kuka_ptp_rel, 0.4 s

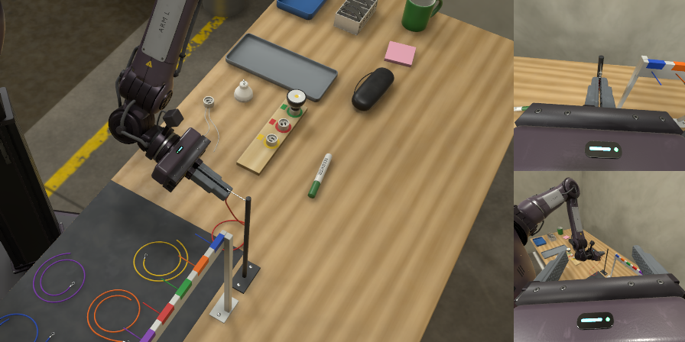R joints 45 48 0 134 -66 28 -95, 360 -48 647, 10 98 -19, 98 -7 17, 110. L joints -56 128 0 128 -1 -83 -28, 456 416 280, 76 56 -34, 60 -80 0, 3. Torso joints 931. Camera 1079 178 1241, -54 26 -80, 39 92 4

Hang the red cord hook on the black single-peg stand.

L: PTP_REL {A1 -0.09, A2 -0.36, A3 0.49, A4 -1.73, A5 -0.16, A6 1.68, A7 -0.39}
L: GRIP(0.4)
